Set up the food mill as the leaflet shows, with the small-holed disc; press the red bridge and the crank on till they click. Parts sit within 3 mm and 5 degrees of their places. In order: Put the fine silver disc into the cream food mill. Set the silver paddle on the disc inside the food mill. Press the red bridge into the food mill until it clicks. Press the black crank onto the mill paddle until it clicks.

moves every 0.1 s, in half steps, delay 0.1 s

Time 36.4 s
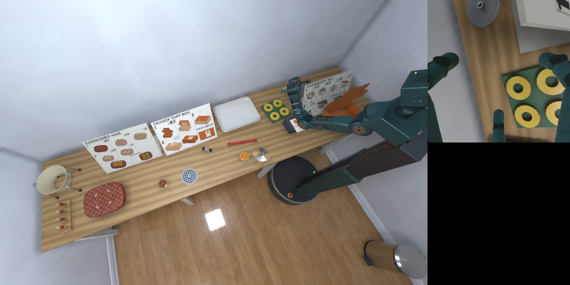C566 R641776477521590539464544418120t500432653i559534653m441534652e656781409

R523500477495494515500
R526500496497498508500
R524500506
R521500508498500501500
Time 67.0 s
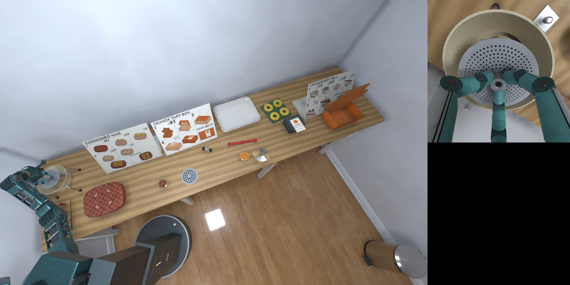C566 R228777313497600502544503410015t500484652i513508652m486508652e282743255

R500500500t501521488i476482482m525487484
Rt501521488i476482482m525487484
Rt501521488i476482482m525487484
R498506500t501521488i476482482m525487484
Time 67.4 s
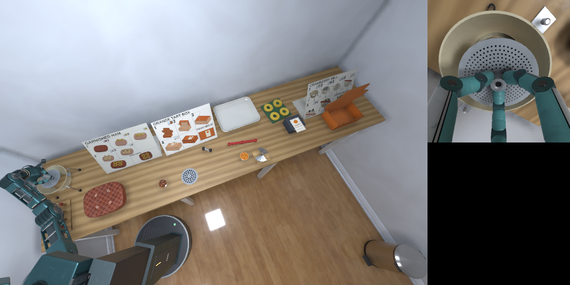C566 R228777314499600501544502410015t500484652i513508652m486508652e282743255

R494524500498500500500t501521488i476482482m525487484
R490544498498500498500t501521488i476482482m525487484
R490560498t501521488i476482482m525487484
R494566498t501521488i476482482m525487484
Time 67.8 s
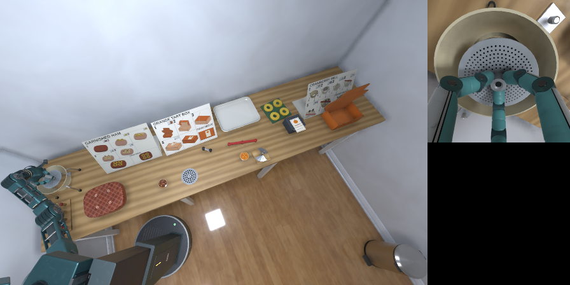C566 R226784314499600500544501410015t500484652i513508652m486508652e282744255

R498558500500500500500t501521488i476482482m525487484
R500546500t501521488i476482482m525487484
R500534500t501521488i476482482m525487484
R500528500t501521488i476482482m525487484
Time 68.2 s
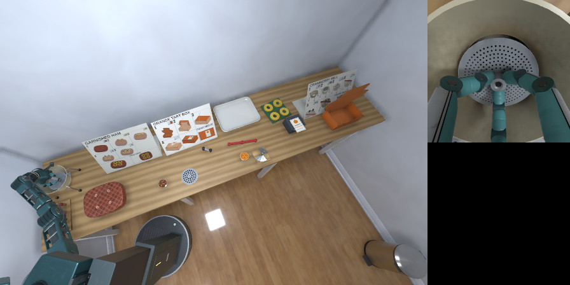C566 R226796313500600500545500410015t500484652i513508652m486508652e282747254

R500520500t501521488i476482482m525487484
R500514500t501521488i476482482m525487484
Rt501521488i476482482m525487484
Rt501521488i476482482m525487484
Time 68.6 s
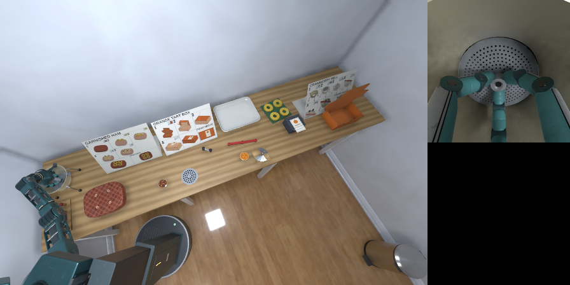C566 R225800314500600500545500410015t500484652i513508652m486508652e283748254

Rt501521488i476482482m525487484
Rt501521488i476482482m525487484
Rt501513493i485488490m516492491
Rt500502499i497498499m503499499
Rt500499500i501500500m499500500
Rt500499500i501501500m499501500
Rt500499500i501501500m499501500
Rt500498500i502501500m499501500
Rt500498499
Rm499501499
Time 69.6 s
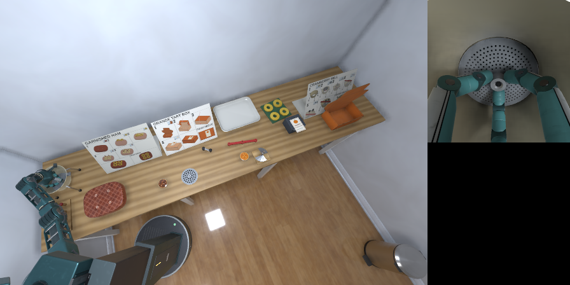C566 R226800313500600500545501410022t500480652i516509652m484509653e283748254

R500494500t500498500i503502500m497502500
R500480500t500492501i509505500m492505500
R500460500502500502500t500490501i510506500m490506501
R502440500506500506500
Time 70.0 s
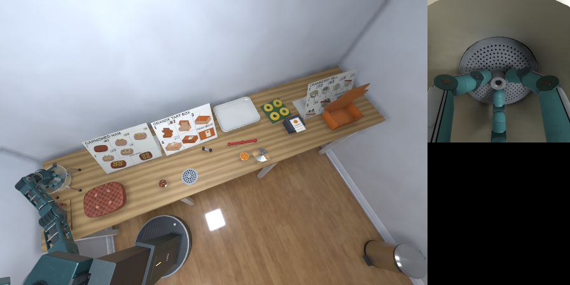C566 R226797314499600501545501410033t500475652i521512652m479512652e283748254

R504426500512500514500t500496500m496502500
R510418504520500522500
R518418508526500528500t500499500
R526422514528500530500
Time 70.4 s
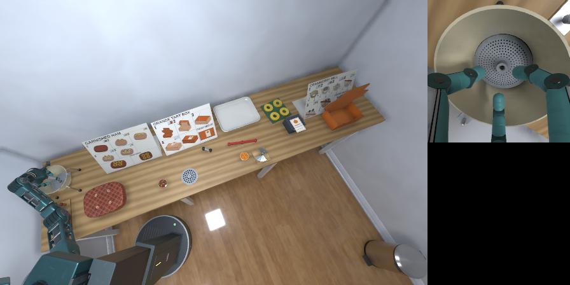C566 R227780315486598513543517412045t500469653i527515653m473515653e287758251

R530430520526500526500
R528442522520500520500
R522460518512500512500
R512480510
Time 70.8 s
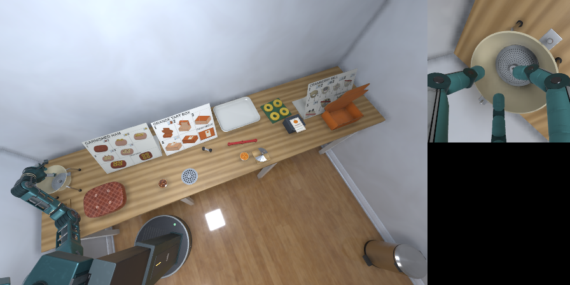C566 R232766319469591529538540417046t500469653i527516653m473515652e292764252

hold
R498500500500500500500
hold
B499500501
